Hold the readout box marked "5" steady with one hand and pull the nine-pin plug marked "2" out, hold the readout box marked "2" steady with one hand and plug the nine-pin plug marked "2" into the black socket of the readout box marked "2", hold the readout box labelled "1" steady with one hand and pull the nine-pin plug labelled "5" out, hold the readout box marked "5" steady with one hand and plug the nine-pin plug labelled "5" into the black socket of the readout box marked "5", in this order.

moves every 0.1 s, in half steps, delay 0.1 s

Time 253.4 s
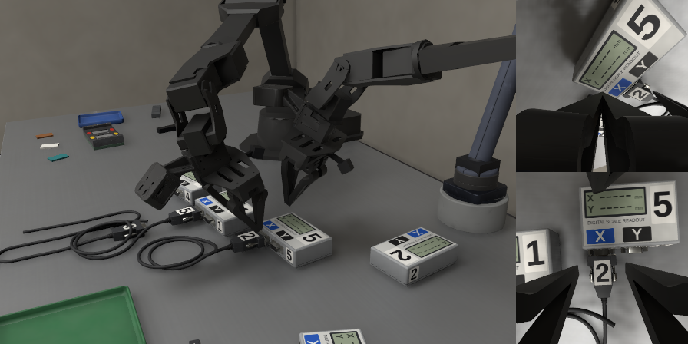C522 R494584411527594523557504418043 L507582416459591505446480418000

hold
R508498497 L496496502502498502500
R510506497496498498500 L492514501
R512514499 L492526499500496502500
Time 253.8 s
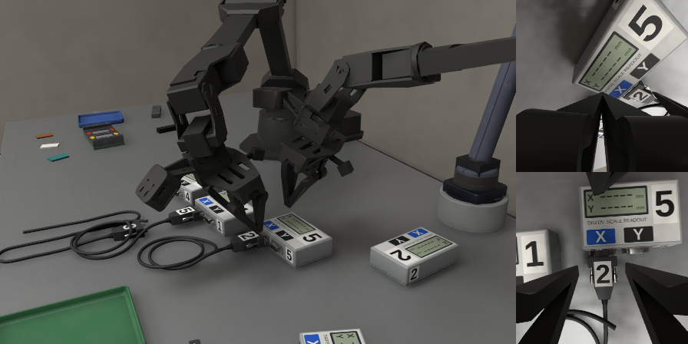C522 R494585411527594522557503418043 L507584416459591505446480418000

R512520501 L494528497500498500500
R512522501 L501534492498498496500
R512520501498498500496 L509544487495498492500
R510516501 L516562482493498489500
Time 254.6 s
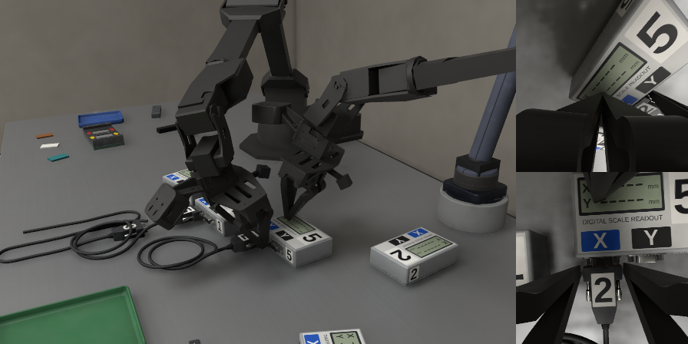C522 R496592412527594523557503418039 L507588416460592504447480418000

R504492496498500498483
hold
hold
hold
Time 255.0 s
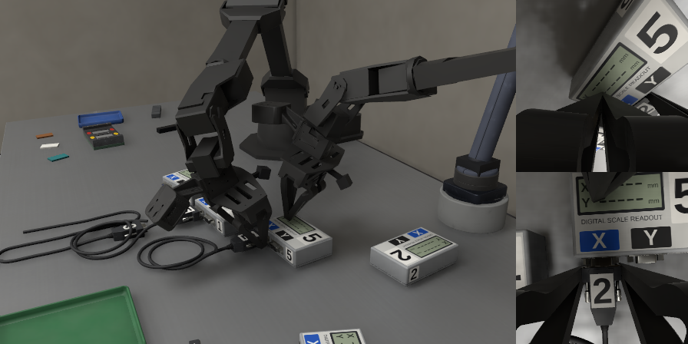C522 R496592412527594522557503418030 L507588416460592504447480418000

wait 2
R475486490494502503500 L535588485488500481500
R446480485493506507500 L544588494
R424478485491510509500 L556598501488502477500
R406476487489514511500 L569608507486504475500
R392476488487516513500 L576610513485506473500
R387476491485518514500 L578608516
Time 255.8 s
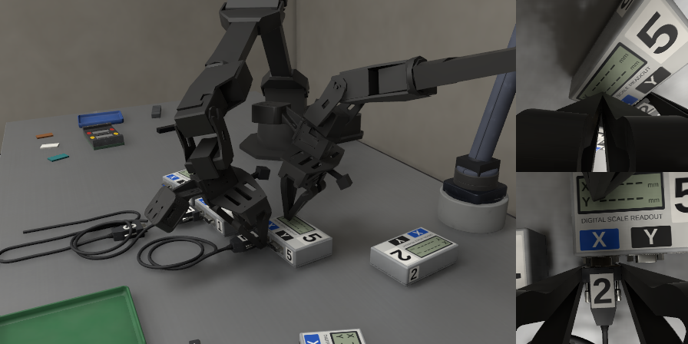C522 R495592412527593523558504418030 L507588415460592504447480418000

R417476496491514509500 L563598508488504477500
R491480493494502501500 L546588499488502481500
R537480484 L544586496
L542586496
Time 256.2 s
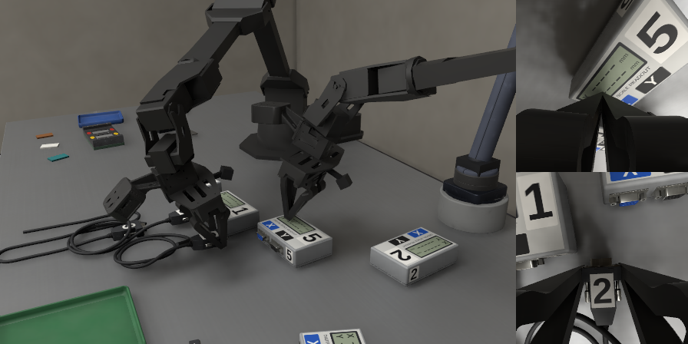C522 R483592412525595519551504414030 L507588415460592504447480418000

R521480488496496500500
hold
hold
L526540501495502490500
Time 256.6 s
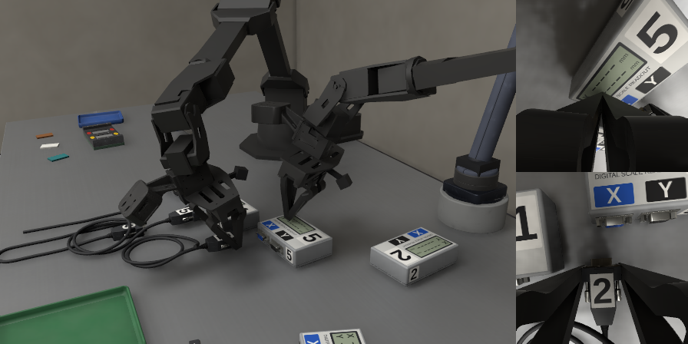C522 R487592411525595520554503416030 L507588416460592504447480418000

R499474492 L515496505500500498500
R505434489492504503500 L522454496508498499500
R517392492490510503500 L539418484514492501500
R553372505488530501500 L571412469522488500500
R592372521488550499500 L594416459530484501500
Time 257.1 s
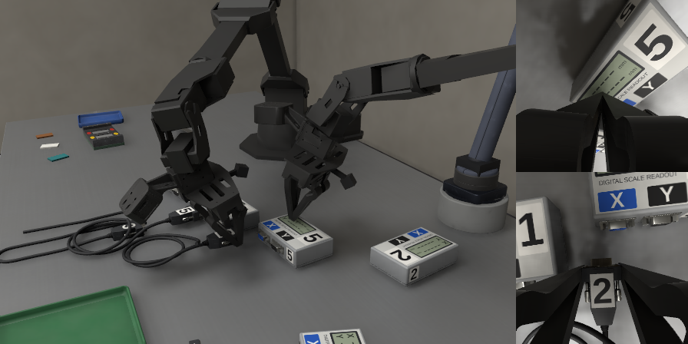C522 R488587412526594520550505414030 L511586413463593504448483416000

R621390540492566497500 L614438449534484497500
R630400552492572497500 L625460444533484493500
R620390555490576499500 L625468444531482493500
R606380554490576501500 L619470444531482493500
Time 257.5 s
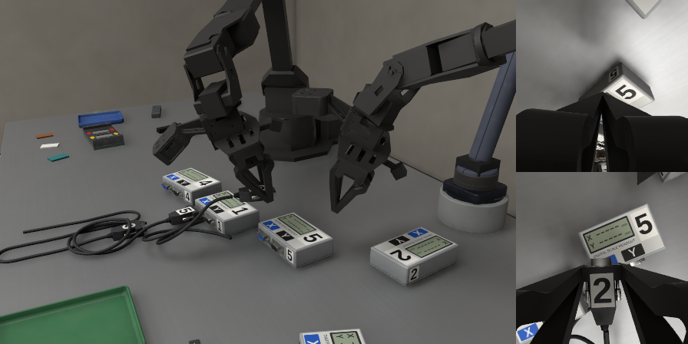C522 R505573419531595509516504401030 L529581404466593514456498410000

R594374553488576501500 L604476456528486495500
R590374554488574501500 L581484466522488496500
R590380554488574503500 L552502477514492497500
R593394551490576503500 L527518487
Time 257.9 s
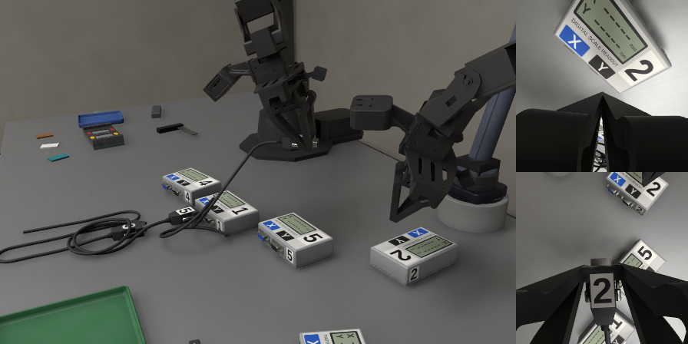C522 R519557428530595493471502404030 L544581396469593522465510407000

R600428540490576503500 L512514497506498499500
R601470524488572503500
R577524490492556503500
R546568459494536503500
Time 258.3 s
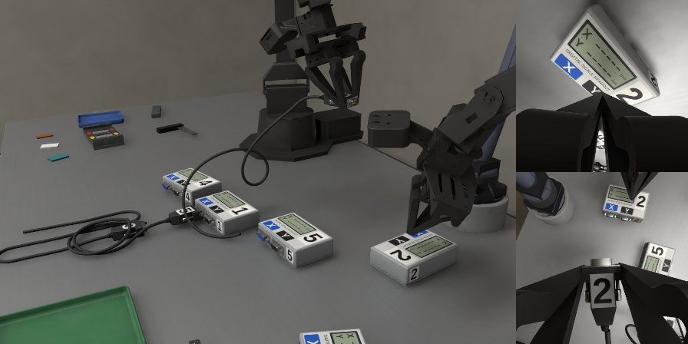C522 R535549433522595480433500426030 L547584395470593523466512407000

R515594426494522501500
R499610406494518501500
R494614398494516499500
R494612396494516499500
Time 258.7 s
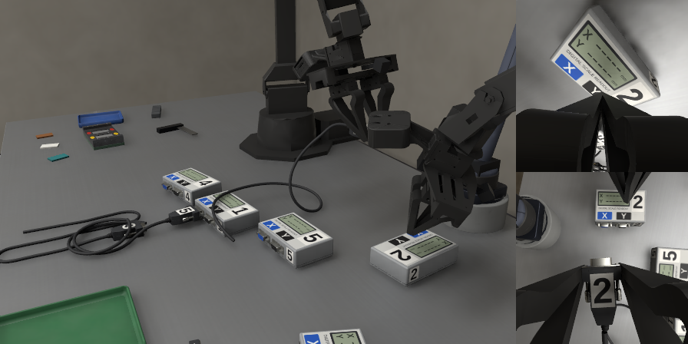C522 R539565424518595476424498435030 L547584395470593523466512407000

R499594406
R507576423494508499500
R512550443
R516530456
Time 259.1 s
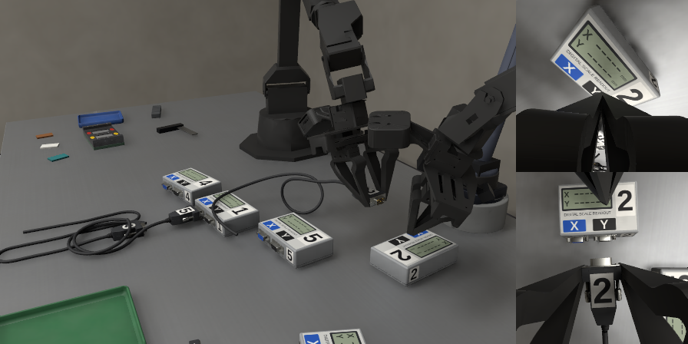C522 R538582412517595475421498439030 L547584395470593523466512407000

R515510468
hold
hold
hold
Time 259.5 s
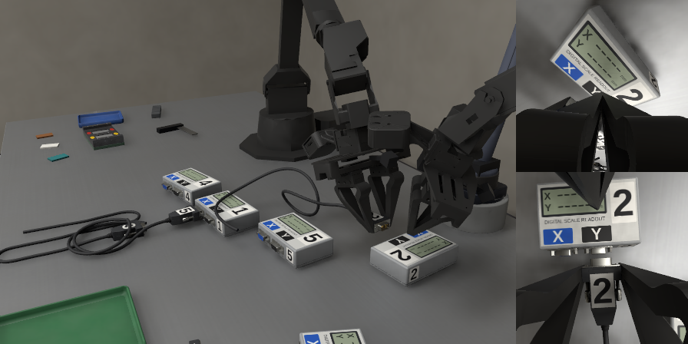C522 R539587409517595475420498440030 L547584395470593523466512407000

hold
hold
R508502495496500498500 L496504504
R506518501498500498500 L496514502
R507526505500498500500 L498522502500498502500
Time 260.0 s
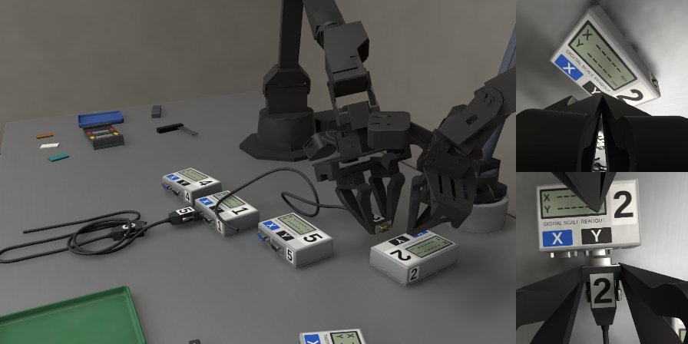C522 R540588408517595474420498440030 L547585395470592524466513407000

R507524505 L500524498498498500500
R510512497498498500500 L507528493496500496500
R511502491496498498500 L515532488493500493500
R513494485494500499500 L522544482489502489500
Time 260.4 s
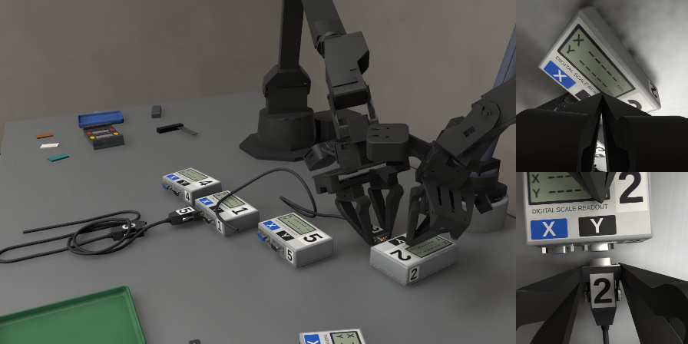C522 R540592409516595475420498440030 L547588394470593522467512406000

R510488479 L528554475485502485500
R510486479 L530558473
R508484479
R508484483494500499500
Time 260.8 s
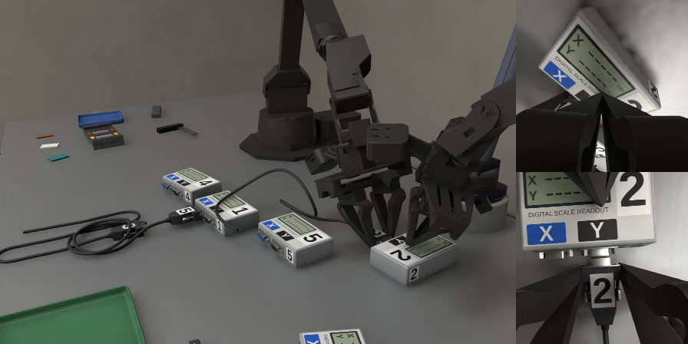C522 R541593408517595475420498440030 L547588394470593522467512406000

hold
R505484485
hold
R507484485
R512480483492500497500 L530556475
R520474480 L528554479487502487500
R534468475487498495500 L528554481
R547464469485498493500 L529554485
R561458464483494494500 L527550489489504489500
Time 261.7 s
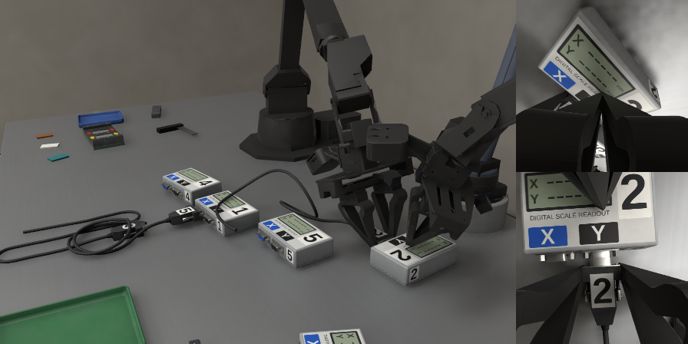C522 R541593408517595475420498440030 L547588394470593522466512407000

R570452459481494492500 L527548493
R573450461479492492500 L525548493491504491500
R567452465481492492500
R552458475483492494500 L527548489489502489500
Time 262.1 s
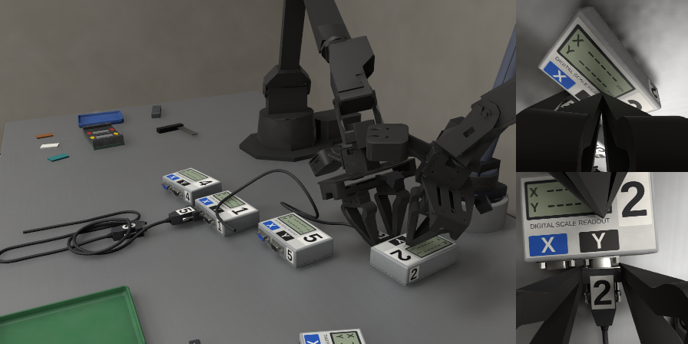C522 R542593407517595474419498441031 L547588394470593522466512407000

R538464480487494495500 L527550487
R534466483 L527550485
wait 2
R523470486492496499500 L523542486
R511474489496498500500 L519536484491502491500
R499478492500498504500 L517532484491500493500
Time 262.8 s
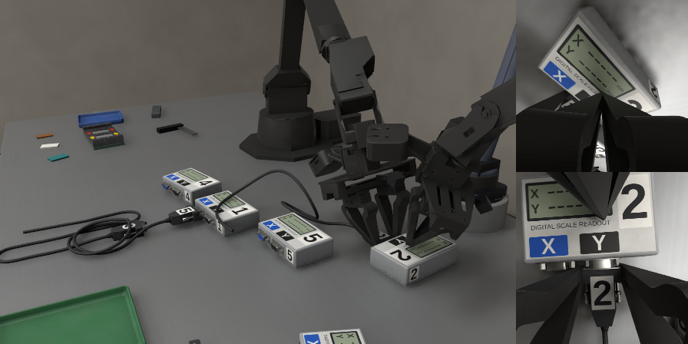C522 R542593407517595474420498440030 L547588394470593522466512407000

R489482495503498506500 L515528485
R488482497503498506500
R488484497
hold
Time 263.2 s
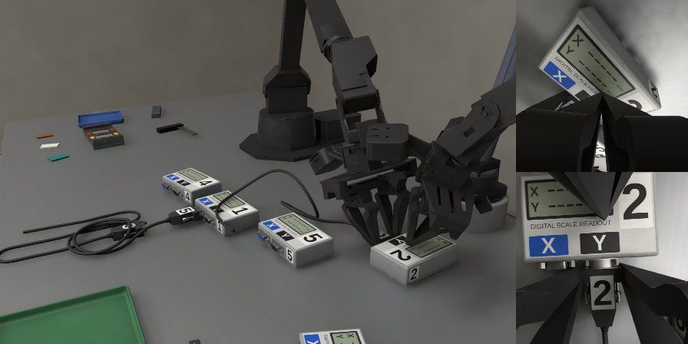C522 R541593407515596476421497439031 L547588394470593522466512407000

hold
R493482495496502500500 L514526483
R499480492494500499513 L512524483491500495500
R499478492 L509516487494500497500
L503506492496500498500
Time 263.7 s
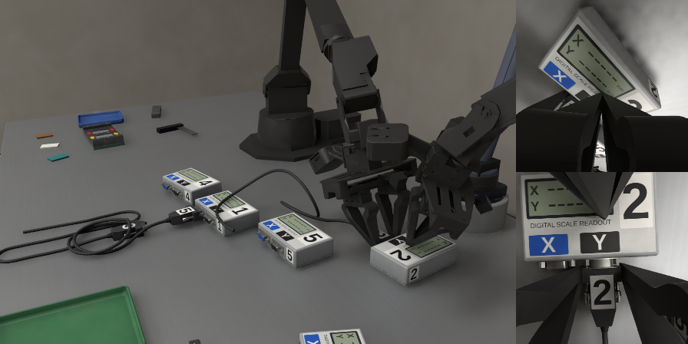C522 R541593407515596477421497439041 L547588394470593522466511407000

R499474492 L498496498500500500500
R499470492 L494486503502500504500
L492484503
hold
R499468490
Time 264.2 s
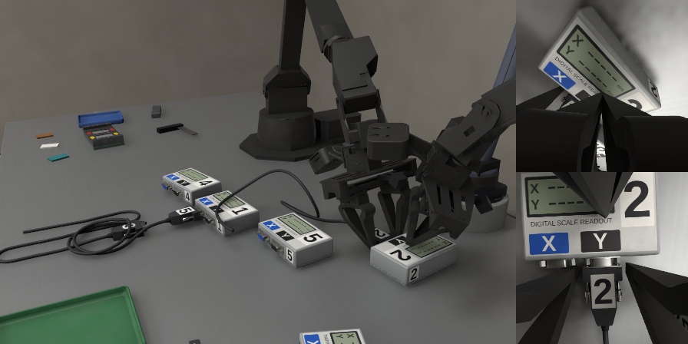C522 R541593407515596477421498439043 L547588394470593522466511407000

hold
R499460488492500499500 L494478501502502504500
R491422489490496499500 L504456496499516512500
R477384492490488499500 L509432491494534521500
R442384506492468499500 L489426507489550531500
R404410521494448497500 L457440532484558538500
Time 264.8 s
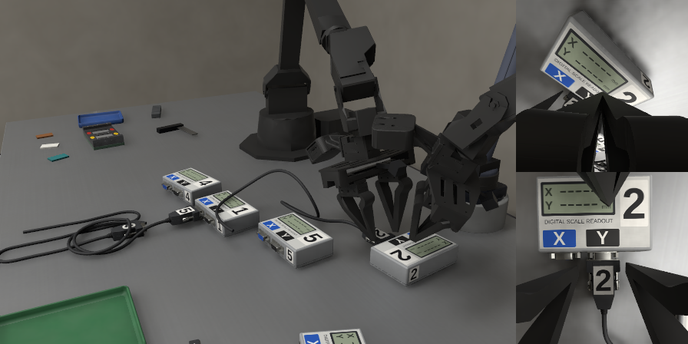C522 R539585409516596479426497432043 L547583393466591523452504412000

R373446535497434494500 L417460556478556542500
R355468542499428492500 L383468578476550545500
R355476540499424492500 L366476587476546545500
R357474536499422490500 L358476590478544540500
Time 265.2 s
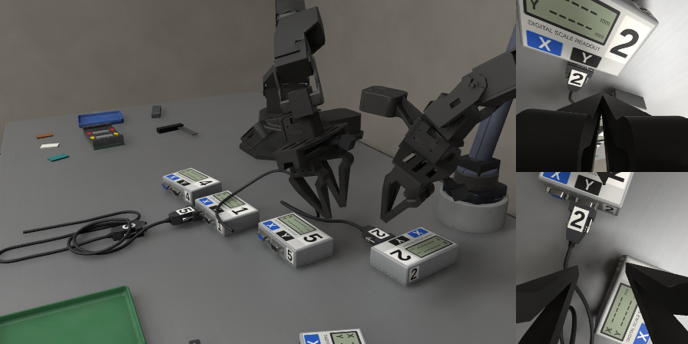C522 R518582415525596489460500408043 L533580401454586521431481431000

R357474534497420492500 L358476590480544538500
R353480537499420492500 L356476588481542534500
R351482541499420494500 L356478588483540534500
R349484543500422496500 L356478590483540532500
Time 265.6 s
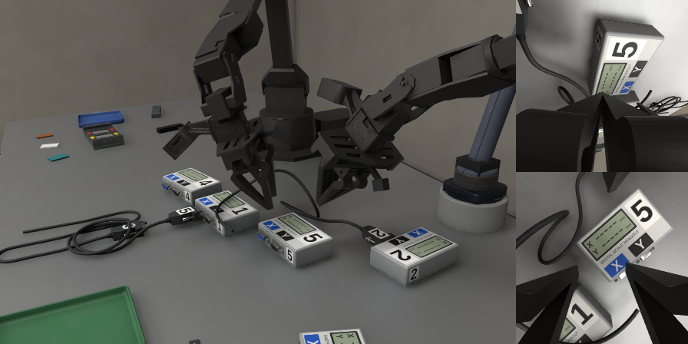C522 R496580422532595503506501400043 L513580415445581523421460454000

R351484543500422496500 L358480592485540532500
R355486540500424496500 L364480588485540530500
R377492536500434498500 L381482576488534525500
R405502531500450498500 L402484562492528523500
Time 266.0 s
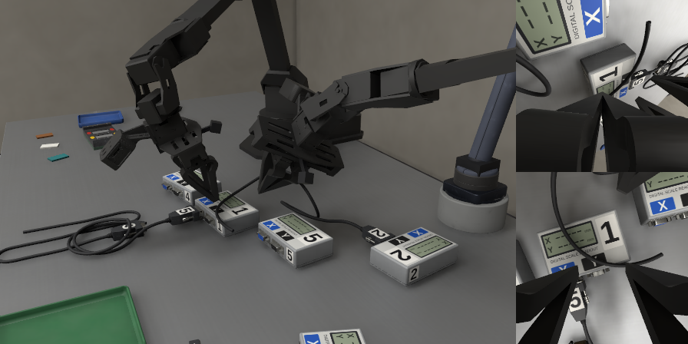C522 R474580429530594518548501412043 L493581429440575528420444479000

R448514523500468500500 L432490543498518516500
R481524514500482500500 L459494528
R499518506 L477488516
L487480509
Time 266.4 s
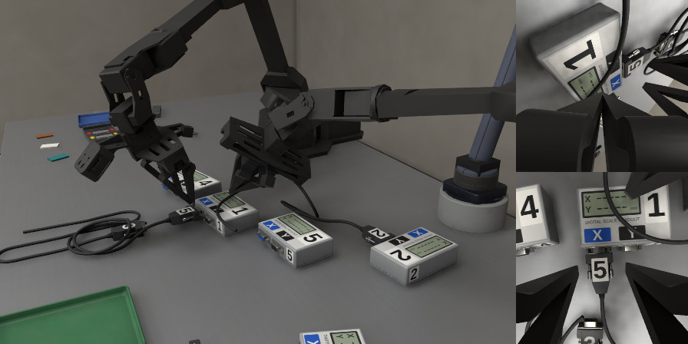C522 R468584433528593523560502420043 L485585434439574530421440487000

hold
hold
R506504497 L498482504505500506500
R510516499 L506498503502498504500
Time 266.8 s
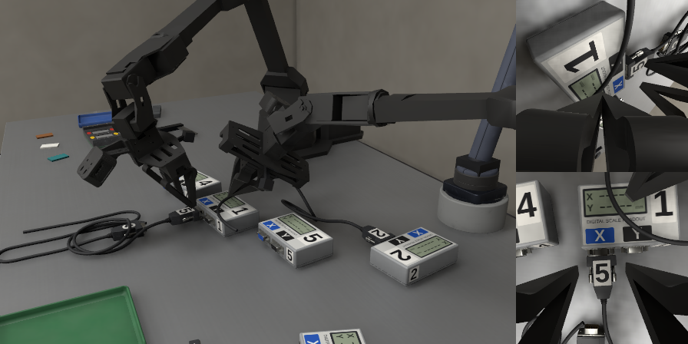C522 R468585433528593523560502420043 L485586434439573530421440487000

R512522501 L510512501502498502500
R514524501 L512516503500500500500
R512520501 L516538500495500494500
R510516499498498500496 L525570491491498487500
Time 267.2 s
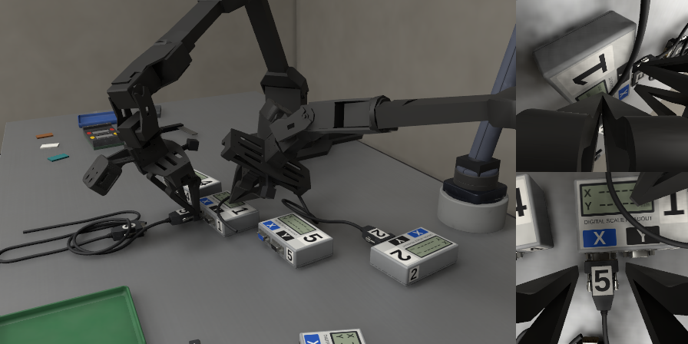C522 R470590434528593523560502420043 L485589433438573529422439486000

R510510499 L529580489490498483500
R508506497 L531584489488498483500
hold
hold
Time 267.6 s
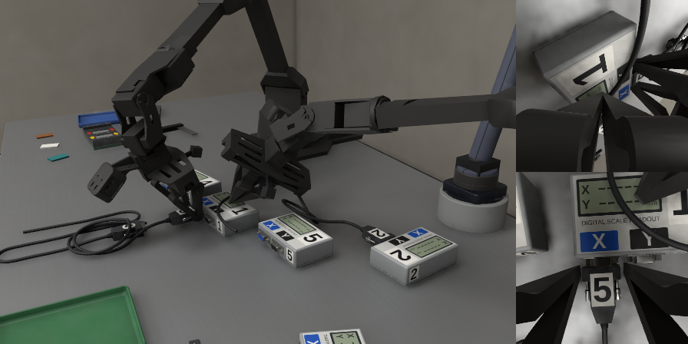C522 R471592434528593524560502420039 L485589433438573529422439486000

hold
R504494496498498500483
hold
hold
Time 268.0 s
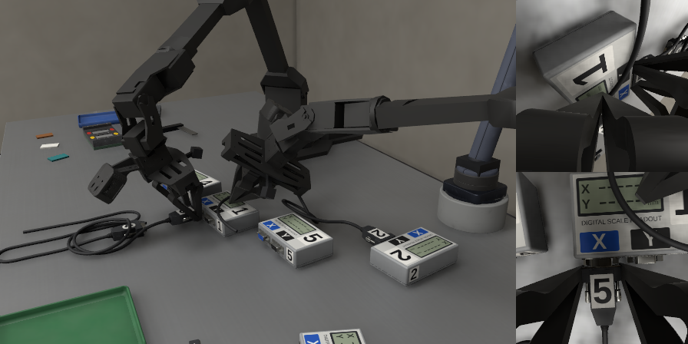C522 R470592435528593524560502420031 L485589433438573529422439486000

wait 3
R481486488494502505500 L538584496488500481500
R458482482493504507500 L549590505488502481500
R444478481491506509500 L571622511484504475500
R432476483487508513500 L594654517479506468500
R424476485485510515500 L603658524479508468500
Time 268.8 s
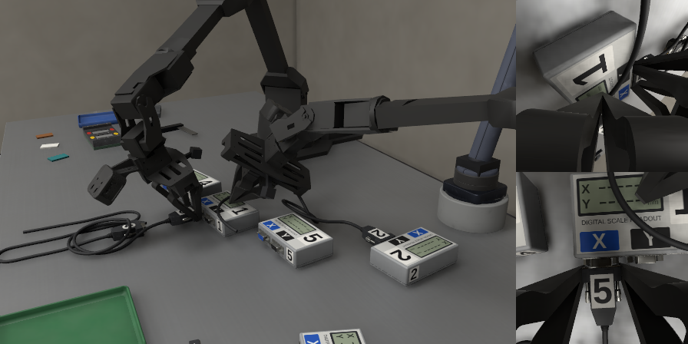C522 R470592434529592525560503420030 L485589433438573529422439486000

R429474491 L603652530481508470500
R468480497493504507500 L578620520486506475500
R507484489496498500500 L553590511488504481500
R517486488 L547582507490502483500
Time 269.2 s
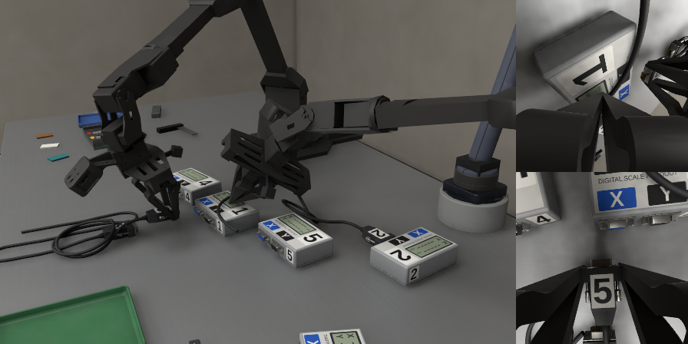C522 R461591434525595520556503417030 L485589433438573529422439486000

R517486488
hold
hold
R502438484494500503500 L529536507495502490500
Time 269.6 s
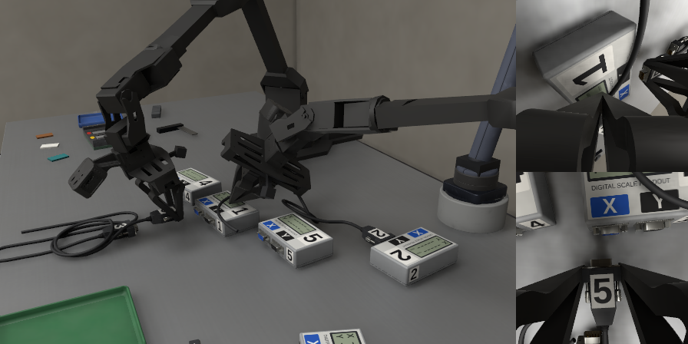C522 R464591433525595520557502418030 L485589433438573529422440486000

R507400469492502505500 L517488508500502498500
R522396434494502503500 L512444501502500502500
R540418400494502503500 L515408490505496506500
R558452376498500498500 L537398464503490506500
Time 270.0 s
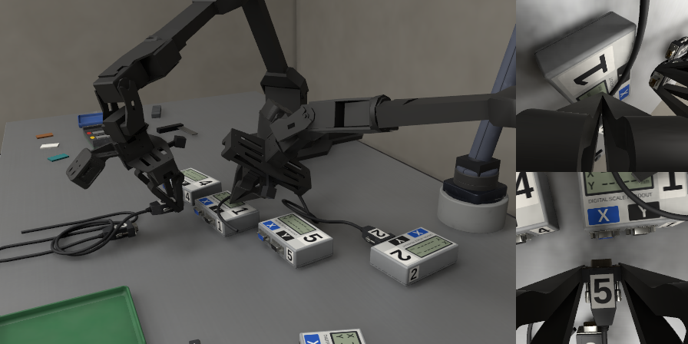C522 R464585431526594521556503417030 L486589433439574529421440486000

R572482372 L562398438501486508500
R587488383 L584412417497484508500
R601488400498498500500 L596432410495486507500
R615490422 L589446421495488507500
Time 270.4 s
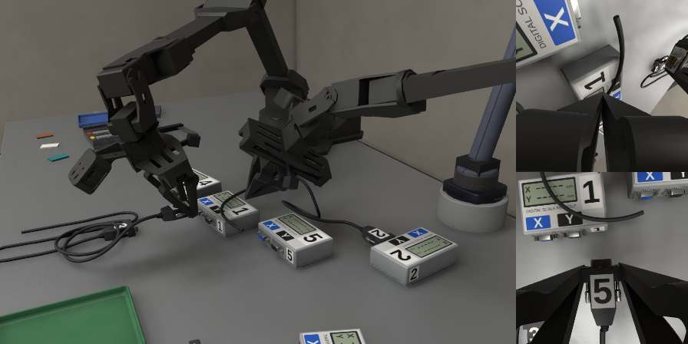C522 R475581411527594522555504417030 L496582421437575520422440481000

R621492442 L570450435497490506500
R609488459492498501500 L551456451499494506500
R588482471490498501500 L537464464498496504500
R559488486490498501500 L522486478500498504500
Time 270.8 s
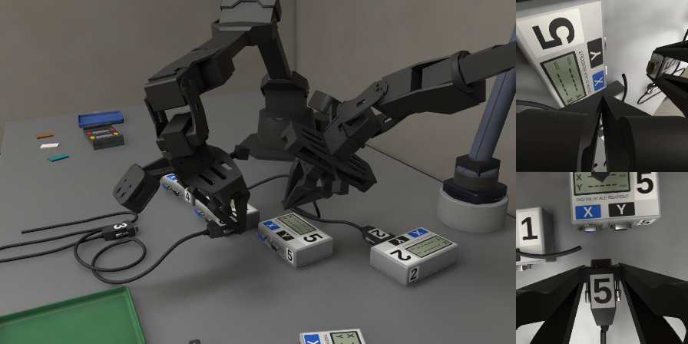C522 R493582403527594523556504417030 L508581410437576513423440479000

R536486496490498501500 L513506489500498502500
R518478498490498501500 L506506497
hold
hold
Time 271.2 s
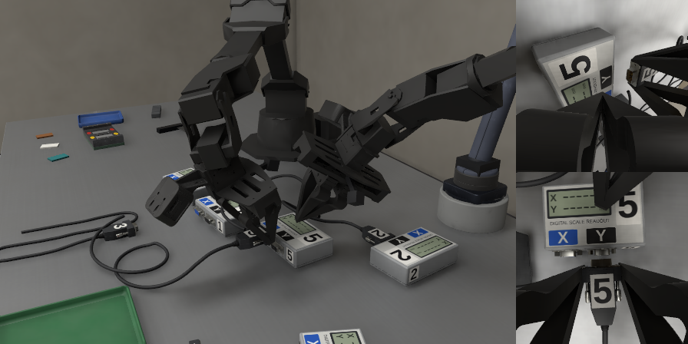C522 R499586403527594523557504418030 L510583407437577511423440478000

hold
R501486492492500501500 L501500508500502502500
R497510492494502499500 L501510510500504502500
R499518494 L503518508500504500500
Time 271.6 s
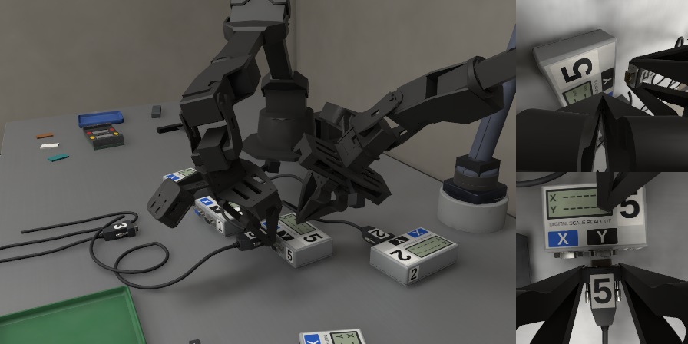C522 R499587403527594523557504418030 L510584407437577510423439479000

R502520496496500498500 L505522506500502500500
R504516498 L510534497498500496500
R506504497 L517548490495498490500
R507484493494498501500 L527570483490496485500
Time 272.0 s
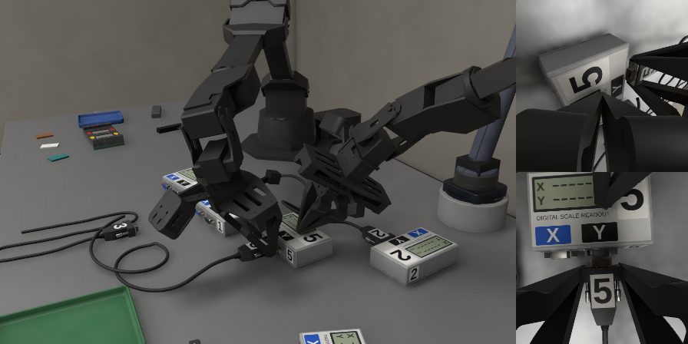C522 R499591403527594522556503417030 L510587407437577510423439480000

R507470491492498501500 L534586477488494481500
R509466491 L536590474
R509466491490500501500 L536592474
hold
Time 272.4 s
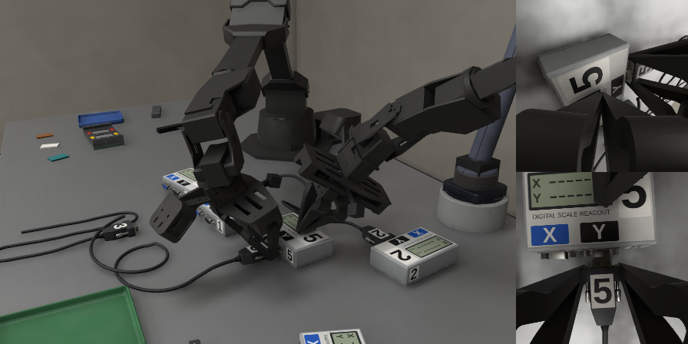C522 R499592403527594522556503417031 L510587407437577510423440480000

hold
R507464491
hold
R509464491494498501500 L534592475
R523464492496496496500 L529590469488494481500
R544464494499492492490 L524590461486492481500
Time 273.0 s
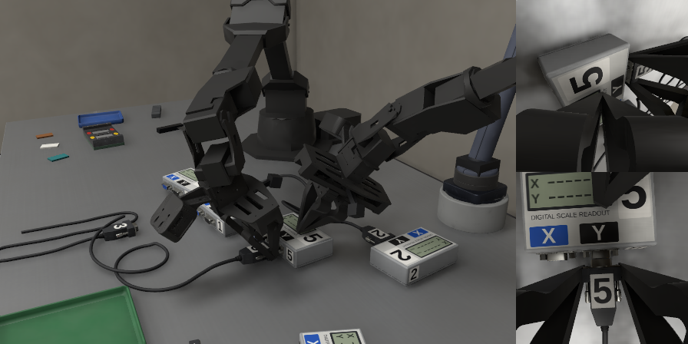C522 R500592403527594521556503417030 L510587407437577510423440480000

R570464495499488490500 L517590452486490481500
R598468498501484486500 L510592441486488481500
R627470502503478486500 L503596427486484479500
R651470505504474483500 L498598416484482479500
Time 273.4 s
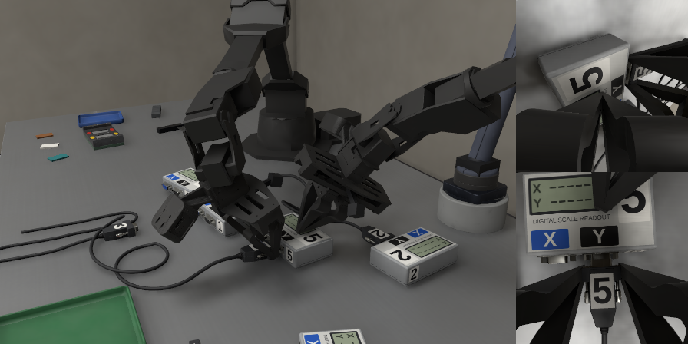C522 R500592404528593522556503417031 L510587407437577510423440480000

R655472505 L495598412
R647472502 L496598414
R616472495499480488500 L501592430486484481500
R585472488495484492500 L508586443488486481500
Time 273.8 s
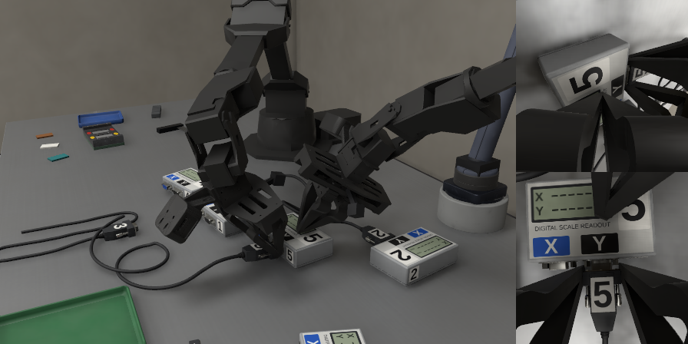C522 R501591405529593524556503417031 L510587407437577510423440480000

R575472487495486492500 L509586445488488483500
L509586447
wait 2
R581468490498486484500 L508588443486488481500
R594466495504486478500 L508592439486486481500
R619466500505482473500 L503596425486484481500
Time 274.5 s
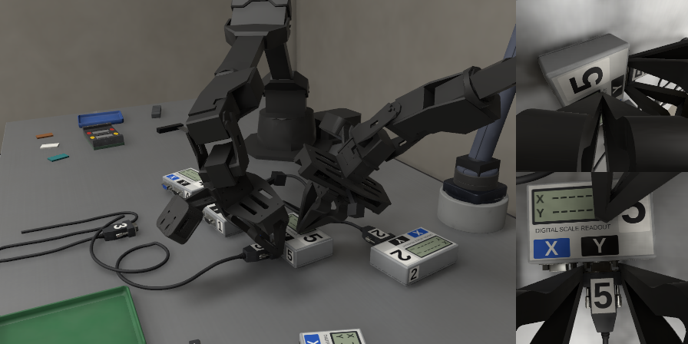C522 R502591405531592525557503418030 L510587407437577510423440480000

R643466504506478475500 L496598414484480479500
R647466504504474478500 L495598412
R643466502502474482500 L496598414
R614464499500480484500 L501592428486484481500
R586464494499484486500 L506586443486488483500
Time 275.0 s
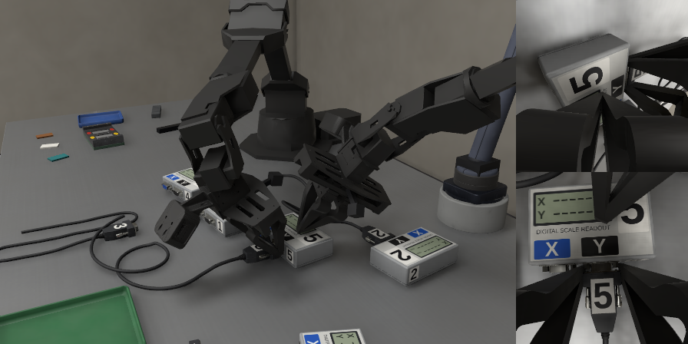C522 R502591405534590526556503417030 L510587407437577510423440480000

R578464492499486488500 L509584445
hold
hold
R586464494499486486500 L513588446486488481500
R600464496502484482500 L515594444
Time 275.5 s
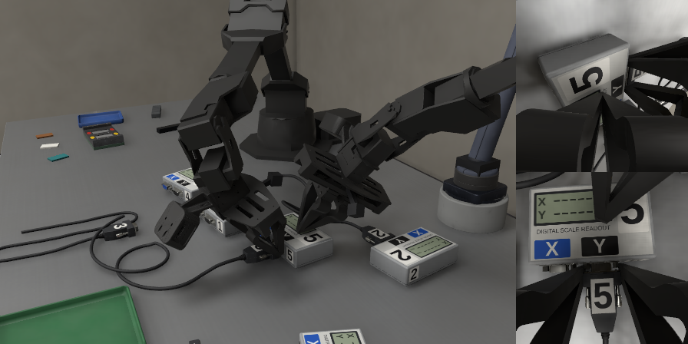C522 R502591405534590527556503417030 L510587407437577510423440480000

R629464501504480480500 L512596437486486479500
R655464505504474478500 L507598429484484479500
R661464506504472480500 L505598427
R657464505504474480500
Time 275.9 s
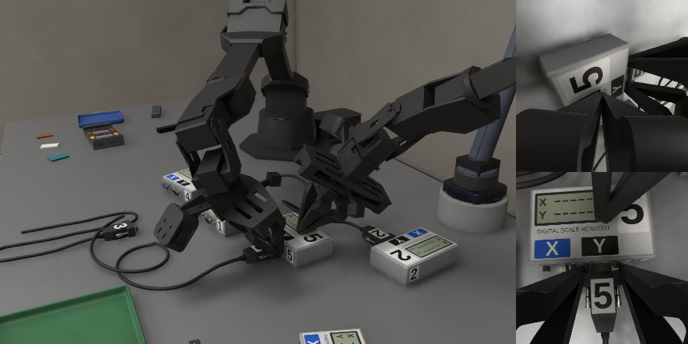C522 R502591405536589528556503417031 L510587407437577510423440480000

R624464498500478484500 L510592439486486481500
R592464491499484486500 L513588448488488481500
R586464492497486486500 L513586452
R584464492
R584464492497486488500
L513586452486490483500
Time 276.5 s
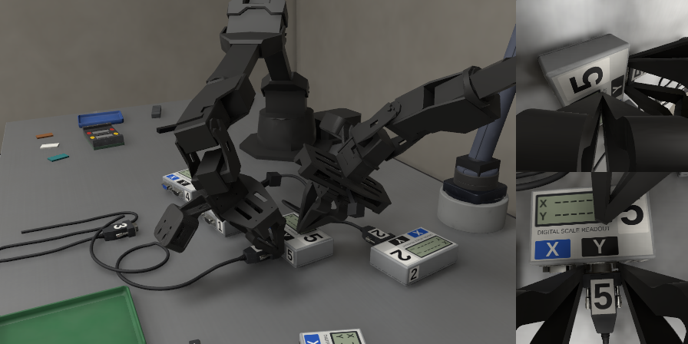C522 R502591405537589528556503417030 L510587407438577510422440480000

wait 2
R590464493 L515590448
R600464496497486486500 L515594444486488481500
R629464501498482484500 L510596437484486481500
R655464505500476480500 L505598429
R661464506502474482500 L503598427484484481500
R663464506
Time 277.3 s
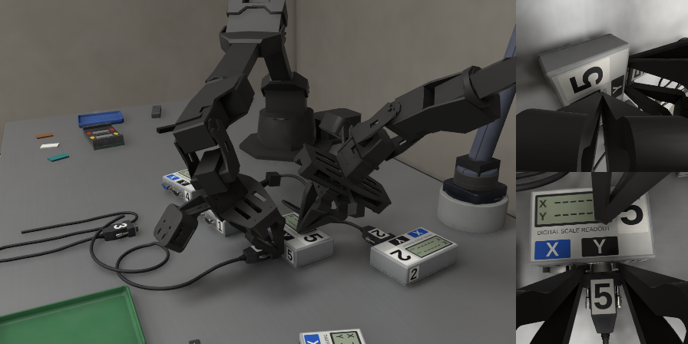C522 R502591405538589527555502416031 L510587407437577510423440479000

hold
R657464505502474482500 L505598429
R624462498501480486500 L508594439486488481500
R594462493497486488500 L513588448486490483500
R586462492 L513588450
hold
hold
R564464492495490492500 L515572464488494485500
R543466492495494494500 L516558476491496489500
R521468490494496499500 L517550484493498491500
R503470490492500501500 L515544488
R499470490 L515542488495498492500
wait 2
R499470490492500501510
